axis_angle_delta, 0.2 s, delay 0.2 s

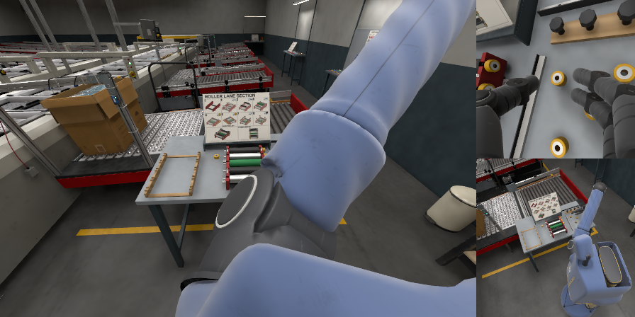R -41 -1012 94, 59 -36 -72, -80 -36 -47, 43, tips 0 -34 177, 15 32 178, -15 32 178. Base. Head -74 37. Camera 72 -93 654, 22 -77 -60, -96 -28 0

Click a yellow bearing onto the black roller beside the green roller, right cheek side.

position: -5.5 -4.4 -0.7; rotation: -0.63 0.56 0.54 35.9; gripper: 4.4; thumb: 0.0 0.0 0.0; index: 0.0 0.0 0.0; middle: 0.0 0.1 0.0
base: 0.0 0.0 0.0
head: 0.1 0.0
